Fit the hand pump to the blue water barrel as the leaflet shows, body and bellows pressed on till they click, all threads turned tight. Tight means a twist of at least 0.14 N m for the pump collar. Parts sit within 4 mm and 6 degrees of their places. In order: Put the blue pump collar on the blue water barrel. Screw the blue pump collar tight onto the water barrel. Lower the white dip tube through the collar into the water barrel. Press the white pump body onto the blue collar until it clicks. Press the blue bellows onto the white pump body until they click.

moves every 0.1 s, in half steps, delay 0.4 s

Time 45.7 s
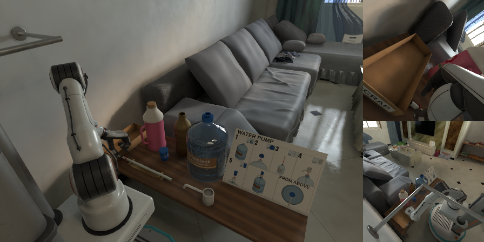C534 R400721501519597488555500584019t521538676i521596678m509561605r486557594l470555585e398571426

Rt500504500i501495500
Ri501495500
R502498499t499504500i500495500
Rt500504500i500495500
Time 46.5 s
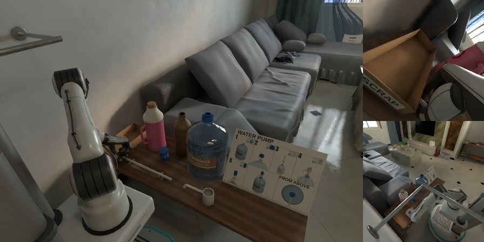C534 R399729501519597488555500584006t521546676i522585678m509561605r486557594l470555585e396577430

Rt501514495i502485494m500500498r500501497l501500498
Rt503527490i505472488m500499495r500500496l501500496
Rt504536485i507465483r500500496
Rm500500495r500500496l501501496
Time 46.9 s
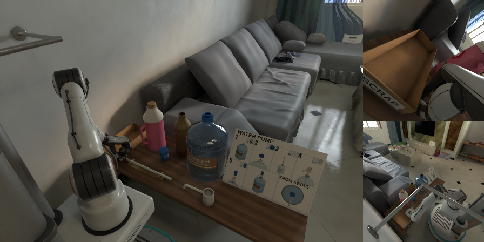C534 R400729501519597488555500584001t521549677i523581679m509561605r486557594l470555585e396577430

Rm500500495r500500496l501501496
Rr500500496
Rm500500496r500501496l500501497
Rm500500496r499501496l500501497
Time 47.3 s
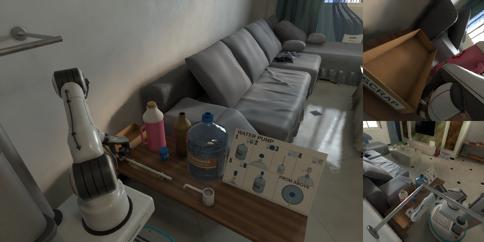C534 R400729501519597488555500584000t522551676i523578678m509561601r486557590l470555581e396577430

R500494500
R502482499m500500496r499501496l500501497
R503462498
R509434496m500501497l500501497
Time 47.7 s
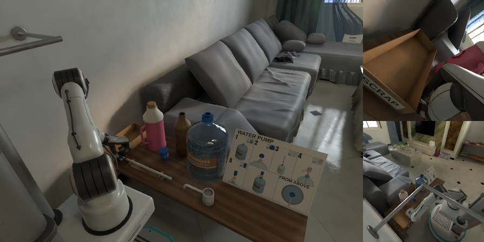C534 R400729501519597488555500584000t521551676i523578678m509561596r486557585l470557577e396577430

R517410496m500502498r500502498l500501498
R524390496500500500500
R530382494
R534378493
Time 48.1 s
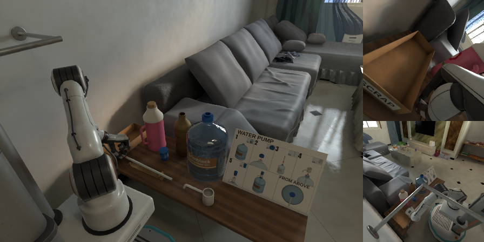C534 R400724501519597488554500584000t521551676i523578678m509562592r486558581l469558574e397574429

R535380490
R536380492
R538380491
R540380491500500503500
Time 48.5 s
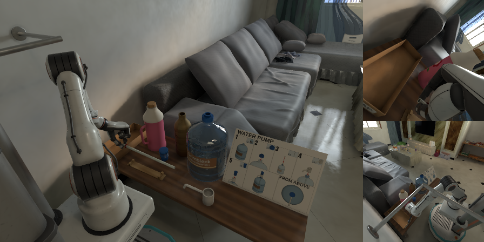C534 R405700500518598489554499584000t521551676i523578678m509564590r486560580l469559572e404559417

R542378490503500508500
R544378489508500514500
R544380489509498520500
R547380487513498525500
